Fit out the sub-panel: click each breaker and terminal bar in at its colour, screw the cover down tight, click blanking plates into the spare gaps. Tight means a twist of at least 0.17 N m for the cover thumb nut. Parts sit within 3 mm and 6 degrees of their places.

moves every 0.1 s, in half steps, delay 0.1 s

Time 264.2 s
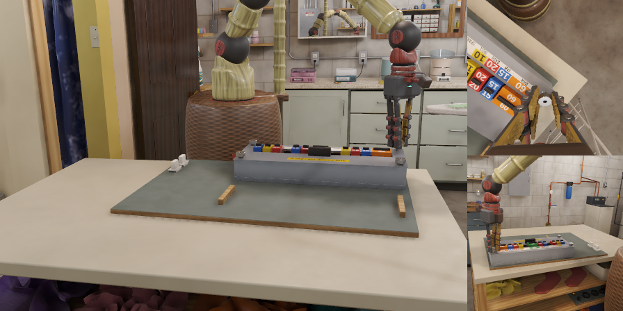C515 R609578579500600499590501544022e551450646

R494466508
R495466504
hold
hold
hold
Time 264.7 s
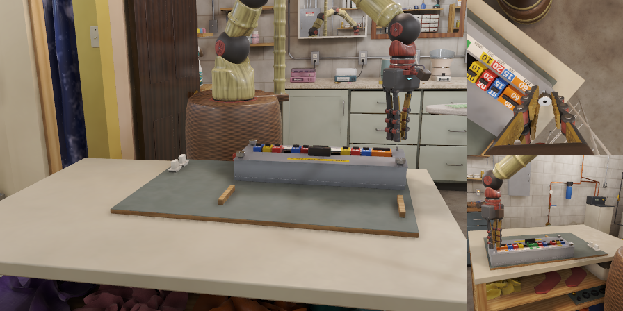C515 R609574579500600500590500544022e550448647

hold
R498504501477502488500
R496512501455502477500
R494512508452500477500
R496506508467498483500
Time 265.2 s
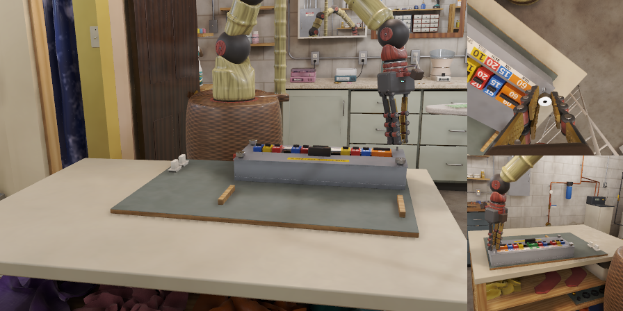C515 R609576579510597478590500544022e546441655

R500510503485500492500
R502514499
R500512497
R497508503
R494508505
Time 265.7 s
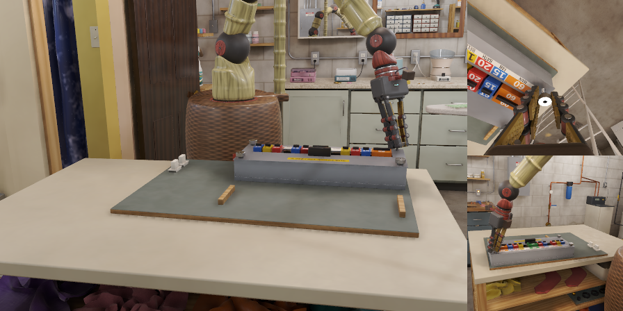C515 R609579579514595472590500544022e546442656

hold
R495508507501500502500
hold
hold
R494492505
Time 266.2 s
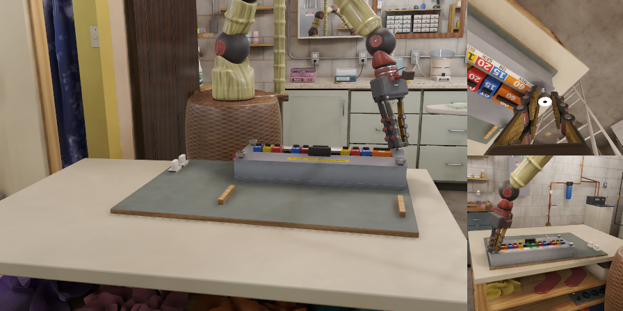C515 R609579579514595471590500544022e546442656

R494478505
R495466504
R495464504
R495474504
R497488503
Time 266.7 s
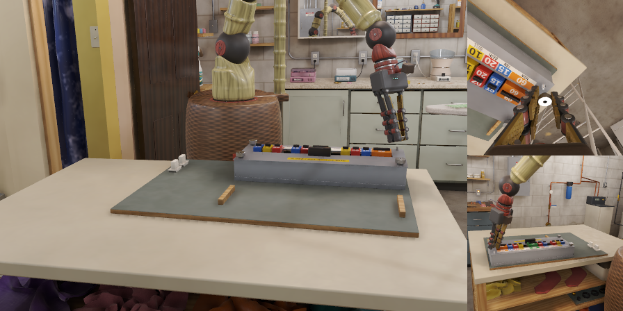C515 R609573579513595472590500544022e544439658

hold
hold
hold
R495504504
R493514504
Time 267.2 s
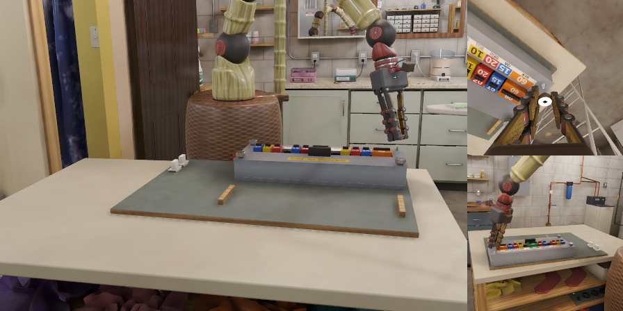C515 R609573579513595472590500544022e544439658

R491518505
R494512502
R497506503
R497506503
R497506503
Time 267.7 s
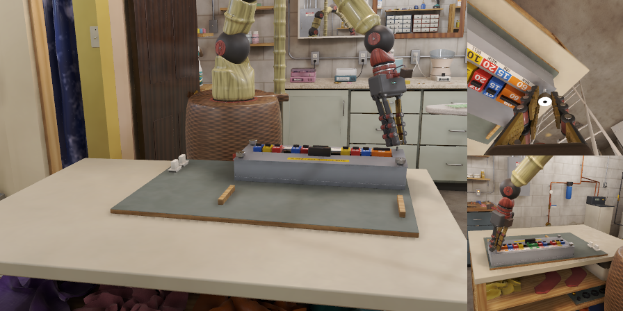C515 R608578580513595472590500544022e545441657

R498508501
R498506501
R497508503
hold
hold
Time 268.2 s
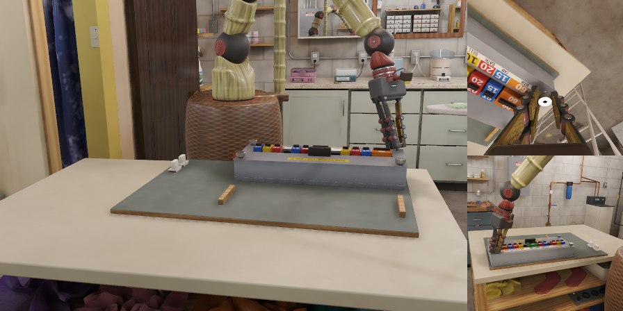C515 R608579580513595472590500544022e546442656

R500504503500528500500
R500504503500556500500
R501504504499574498500
R501504504500586497500
R501504504500600497500
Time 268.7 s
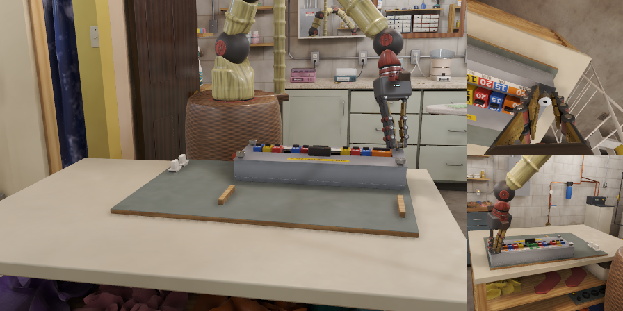C515 R608579579501595468600501508022e549444657

R503504503500614497500
R503504503499622498500
R501502502500624497500
R502500499500624497500
R500500500499626498500
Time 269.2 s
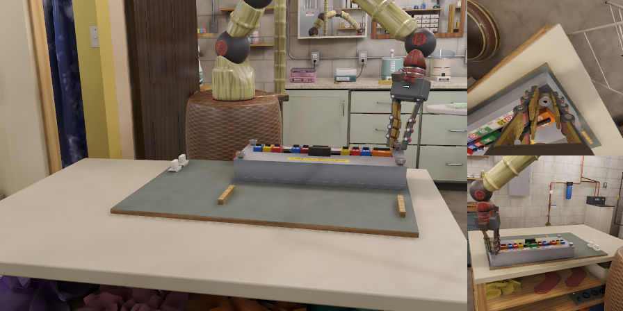C515 R609580579472595484553501415022e561458650

R499500498497626500500
R499500498499624498500
R497500497496624498500
R496502495494628499500
R496502498497626500500
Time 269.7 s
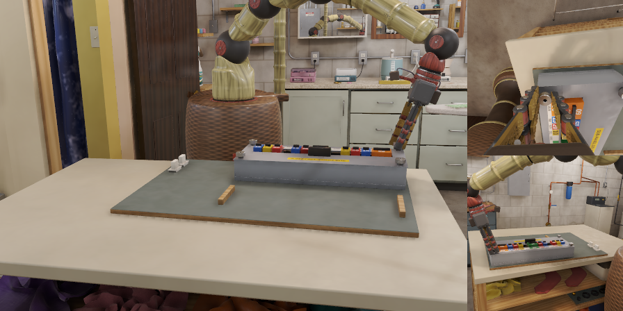C515 R609579578472595516451500413022e563470638

R494500499499626498500
R494498499499624498500
R493498501500624500500
R493498501500624500500
R494498502500626500500
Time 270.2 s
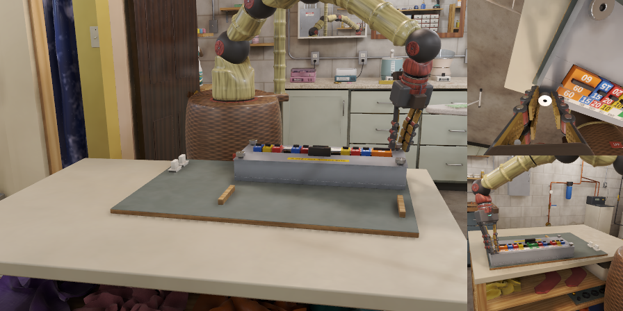C515 R609579578501595532400501500022e552466633

R493500504500626503500
R500498503500474500505
hold
hold
hold
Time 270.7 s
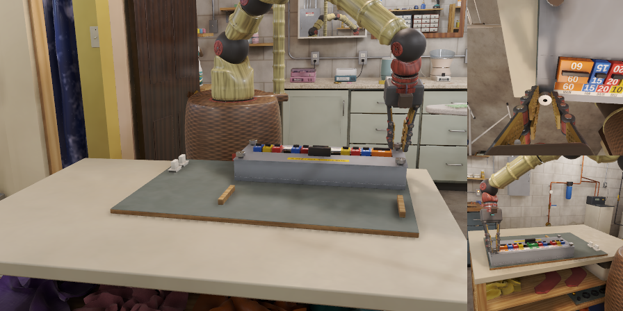C515 R608579578504595532401500511022e551465633

hold
R495494504500500500504
hold
hold
hold
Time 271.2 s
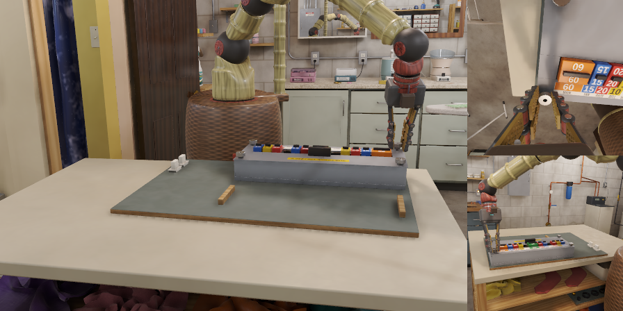C515 R608579578504595532401500511022e550465633

hold
R497494503500500500510
R497496503500500500507
hold
hold
hold
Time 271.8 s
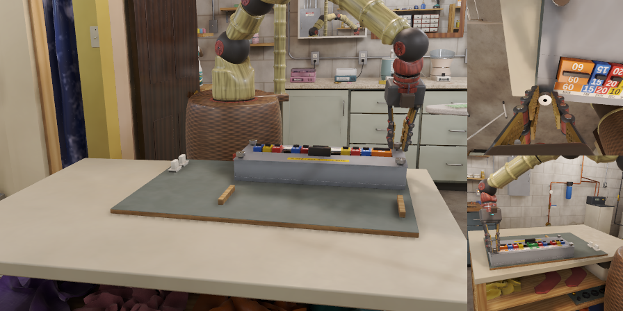C515 R608579578504595532401500511025e550464633

hold
R498496501496496498500
R500496503485484497500
R502496506475468498500
R502496509469450497500
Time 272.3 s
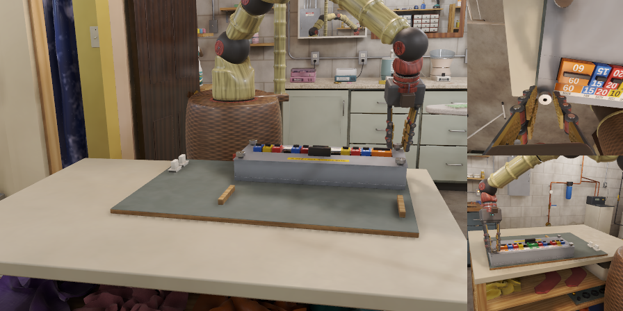C515 R608579578503596526400502504029e551461637

R501494507468432496500
R497494505471412493500
R495494504475396492500
R497496503484386493500
R497496503491380495500
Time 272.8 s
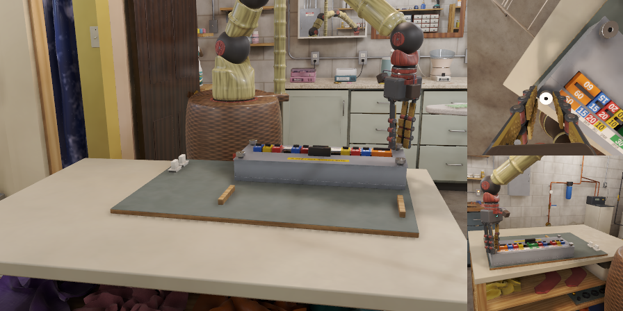C515 R609579579500600502422501438029e550453646

R498496501495378497500
R498496501499378498500
R498496501497380500500
R497496503498380501500
R497496503497378500500
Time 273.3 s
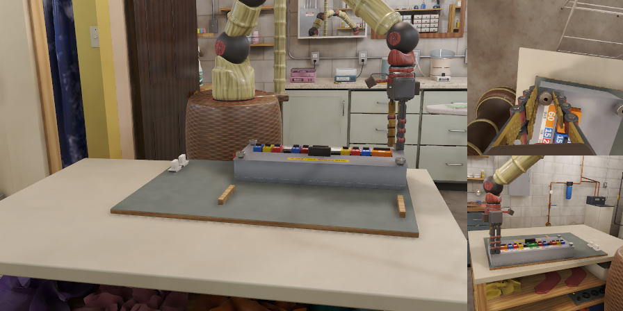C515 R609579579501600500514500401029e550452647

R498496501497378500500
R498496501497378500500
R497496503498380501500
R498496504498380501500
R498496504497378500500
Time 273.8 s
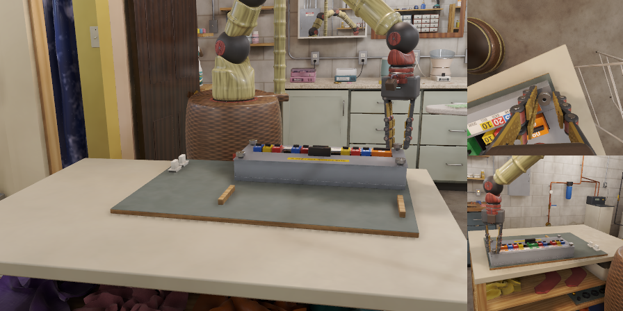C515 R609579579501600500593499463029e550452647

R497496503497378500500
R497496503497396500500
R497496503500440500500
R497496503500478500500
hold
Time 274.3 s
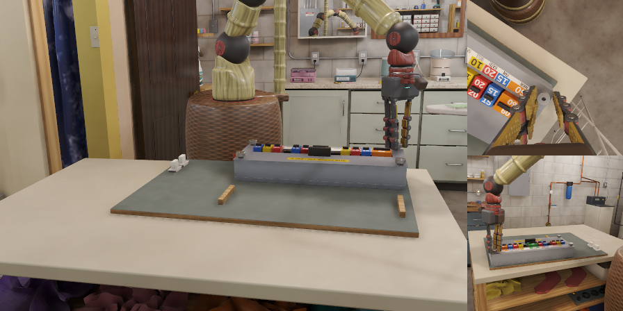C515 R609579579501600500592499540029e550452647

hold
R498496501500502500489
R497496500501500502500
hold
R497496500500508500500
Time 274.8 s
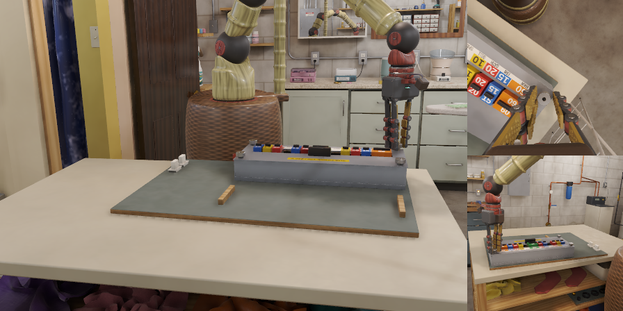C515 R609579579500600501591500541027e550452646

R498498501500550500500
R500498503500596500500
R498498501500622500500
R498498501500628500494
R498498501500630500500
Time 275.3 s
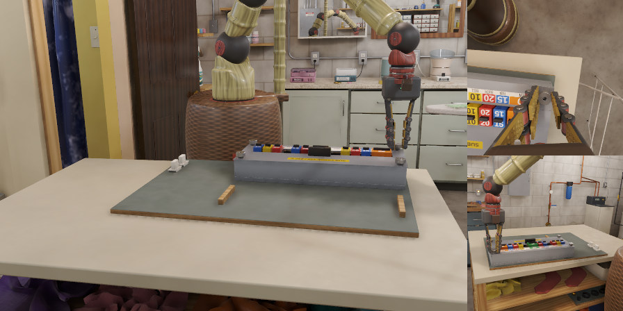C515 R608579579500600500594500467022e550452646

R498498501502630499500
R498498501502630499500
R498498501502628499500
R498498501500628500500
R498498501500628500500
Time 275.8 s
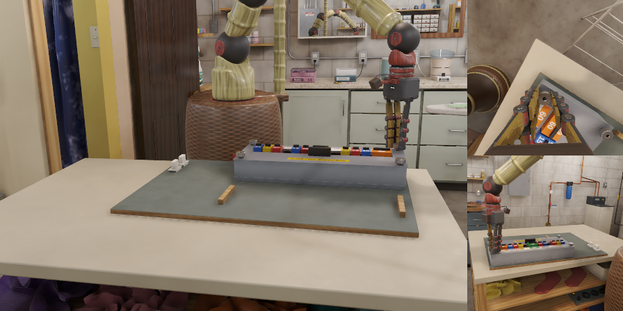C515 R608579579499600500512500401022e550452646

R500498503502630499500
R500498503500630497500
R500498503500630497500
R500496503500628500500
R500496503502628499500
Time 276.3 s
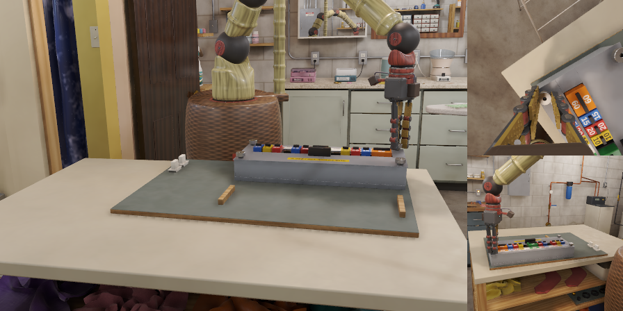C515 R608579579499600500416500445022e550452646

R500496503502628499500
R500496503499630498500
R500496503499630498500
R500496503499630498500
R500496503502628499500
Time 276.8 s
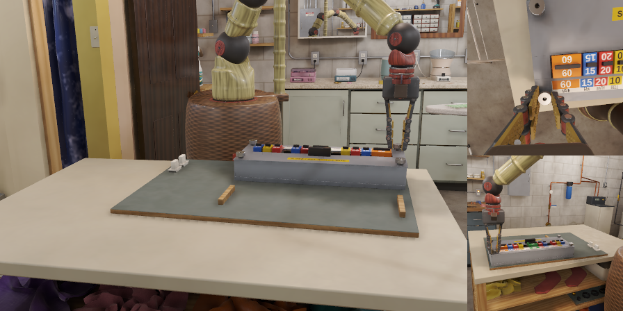C515 R608579579499600500414499551022e550452646

R500496503500628497500
R500496503499630498500
R500496503500630500500
R500496503500628500500
R500496503500628500500
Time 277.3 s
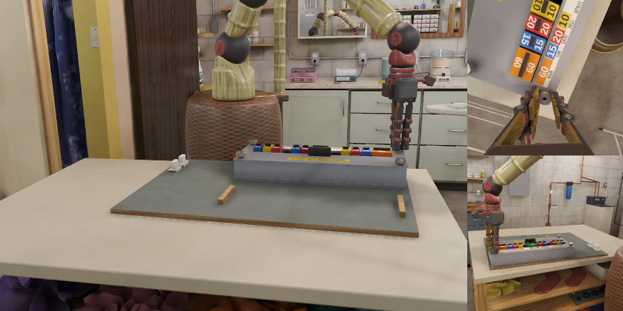C515 R608579579499600500507500600022e551452646

R500496503500620500510
R500496503500580500507
R498496501499534498500
Re503518495
hold
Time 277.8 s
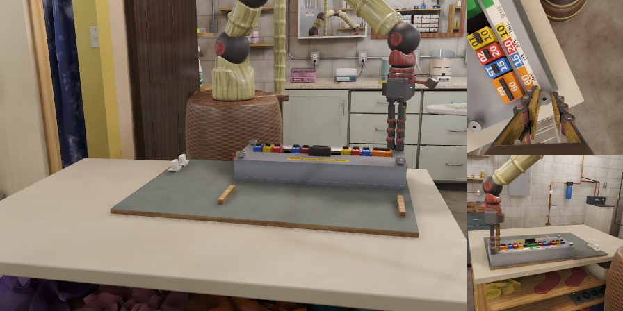C515 R609579579500600500560500580025e550452646

hold
R497496503500500500500
hold
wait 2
R498496501500450500500
R497496503500402500500
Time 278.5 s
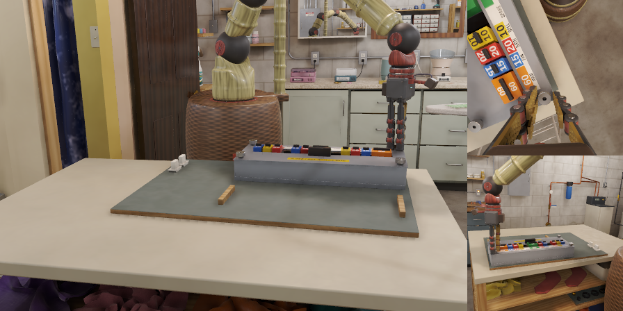C515 R609579579500600500552500585029e550452646

R497496503500374500500
R497496503500374500500
R497496503500372500500
R496496501500372500500
R496496501500372500500
